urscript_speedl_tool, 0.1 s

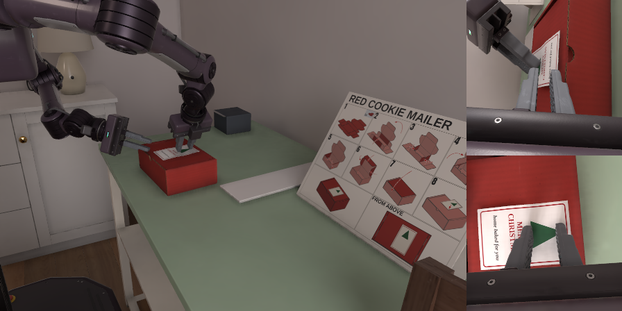R -144 384 1057, -27 85 46, 85 -2 52, 26. L -253 374 1041, 95 27 -14, -29 94 -18, 13. Base. Camera 475, 0 37 93, 100 0 0

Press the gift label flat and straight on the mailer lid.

speedl(in_tool([0.024, -0.004, -0.054, 0.21, -0.06, 0.03]), a=5) # right
rq_move(195) # right
speedl(in_tool([-0.158, -0.050, -0.166, 0.00, 0.00, 0.00]), a=5) # left
rq_move(178) # left
set_base([0.000, 0.000, 0.00])
